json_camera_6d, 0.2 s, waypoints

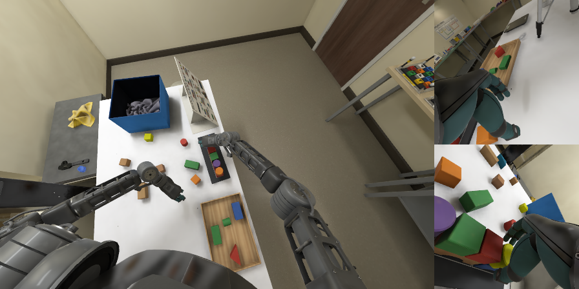R -47 -6 876, -3 0 100, -100 5 -3, 58, tips 15 10 124, 24 83 126, 6 84 125, -10 41 59. L -215 255 758, 1 37 93, -79 -57 23, 60, tips 15 -9 124, 24 -84 126, 6 -84 125, -10 -40 66. Base. Head 17 69. Camera 903, 0 -36 -93
{"right": {"position": [-0.047, -0.006, 0.876], "rotation": [0.053, 0.999, -0.001, -0.998, 0.052, -0.026], "gripper": 0.058, "thumb": [0.015, 0.010, 0.124], "index": [0.024, 0.083, 0.126], "middle": [0.006, 0.084, 0.125], "ring": [-0.010, 0.041, 0.059]}, "left": {"position": [-0.215, 0.255, 0.758], "rotation": [-0.616, 0.735, -0.283, -0.788, -0.571, 0.232], "gripper": 0.060, "thumb": [0.015, -0.009, 0.124], "index": [0.024, -0.084, 0.126], "middle": [0.006, -0.084, 0.125], "ring": [-0.010, -0.040, 0.066]}, "base": [0.000, 0.000, 0.000], "head": [0.302, 1.199]}

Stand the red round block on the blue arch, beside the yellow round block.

{"right": {"position": [-0.045, -0.013, 0.855], "rotation": [0.053, 0.999, -0.001, -0.998, 0.053, -0.025], "gripper": 0.061, "thumb": [0.015, 0.009, 0.124], "index": [0.024, 0.085, 0.125], "middle": [0.006, 0.085, 0.125], "ring": [-0.010, 0.040, 0.064]}, "left": {"position": [-0.215, 0.207, 0.781], "rotation": [-0.478, 0.820, -0.316, -0.879, -0.442, 0.182], "gripper": 0.061, "thumb": [0.015, -0.009, 0.124], "index": [0.024, -0.084, 0.126], "middle": [0.006, -0.084, 0.125], "ring": [-0.010, -0.040, 0.066]}, "base": [0.000, 0.000, 0.000], "head": [0.302, 1.198]}
